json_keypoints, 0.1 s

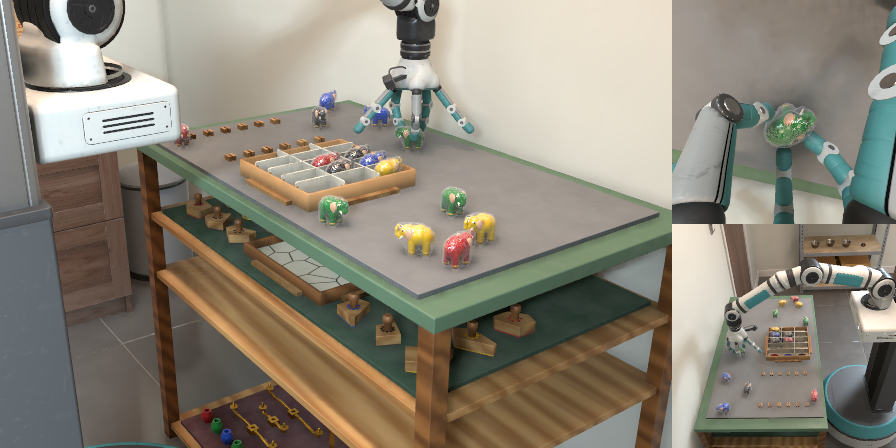R 766 105 47, 0 0 -100, 56 83 0, 41, tips 0 -29 146, 113 -36 129, 17 23 147, -17 23 147, -110 -35 132. Base. Camera -309 -1164 522, 53 76 -38, 82 -57 0
{"arm": {"points": [766.0, 104.3, 167.3, 749.1, 79.2, 47.2, 783.4, 130.1, 47.4], "thumb": [0.0, -28.6, 146.5], "index": [112.6, -36.5, 129.3], "middle": [17.1, 23.1, 146.8], "ring": [-16.9, 23.1, 146.6], "little": [-110.0, -35.4, 131.9]}, "base": [0.0, 0.0, 0.000]}

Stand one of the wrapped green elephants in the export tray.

{"arm": {"points": [766.7, 105.1, 166.7, 749.6, 79.6, 46.7, 783.9, 130.5, 46.7], "index": [112.3, -36.2, 129.4], "middle": [16.7, 23.1, 146.1], "ring": [-16.9, 23.0, 146.0], "little": [-113.6, -36.7, 128.2]}}
